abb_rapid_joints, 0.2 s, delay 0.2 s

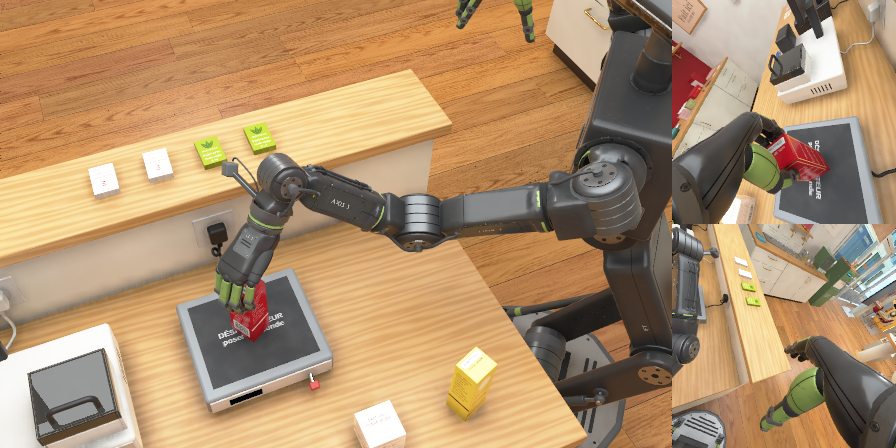R joints 151 10 -83 94 -65 99 -93, 292 49 1378, 0 0 -100, 100 0 0, 96, tips 15 -12 123, 21 106 124, 4 106 125, -13 107 122, -28 104 102. L joints 63 9 27 71 -48 -98 27, 562 516 1085, -1 0 -100, -27 -96 0, 41, tips 15 -18 124, 21 -74 125, 4 -74 125, -13 -73 122, -27 -69 109. Torso joints 476. Camera 147 1087 2080, 25 -59 -77, -92 -38 -1
T_ROB_R: MoveAbsJ [151.1,10.0,-82.9,93.7,-65.3,99.0,-92.8], vmax, fine, tool0;
T_ROB_R: g_MoveTo 96.0;
T_ROB_R: Set_thumb [14.9,-12.0,123.1];
T_ROB_R: Set_index [21.1,105.6,124.2];
T_ROB_R: Set_middle [3.9,106.3,125.3];
T_ROB_R: Set_ring [-12.6,106.7,121.6];
T_ROB_R: Set_little [-28.2,104.3,102.2];
T_ROB_L: MoveAbsJ [63.1,9.0,27.1,71.4,-47.7,-97.9,26.7], vmax, fine, tool0;
T_ROB_L: g_MoveTo 40.6;
T_ROB_L: Set_thumb [15.2,-18.3,124.2];
T_ROB_L: Set_index [20.7,-74.1,125.4];
T_ROB_L: Set_middle [4.0,-73.8,125.0];
T_ROB_L: Set_ring [-12.6,-73.4,121.7];
T_ROB_L: Set_little [-27.5,-69.4,109.0];
Set_torso [476.1];

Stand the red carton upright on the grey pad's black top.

T_ROB_R: MoveAbsJ [151.0,9.8,-83.0,93.6,-65.4,98.9,-92.8], vmax, fine, tool0;
T_ROB_L: MoveAbsJ [62.2,8.9,27.4,71.3,-47.4,-97.1,27.2], vmax, fine, tool0;
T_ROB_L: g_MoveTo 25.7;
T_ROB_L: Set_thumb [14.9,-40.3,119.2];
T_ROB_L: Set_index [20.9,-62.2,123.4];
T_ROB_L: Set_middle [4.3,-67.0,123.3];
T_ROB_L: Set_ring [-12.5,-71.2,121.4];
T_ROB_L: Set_little [-27.4,-69.3,109.0];
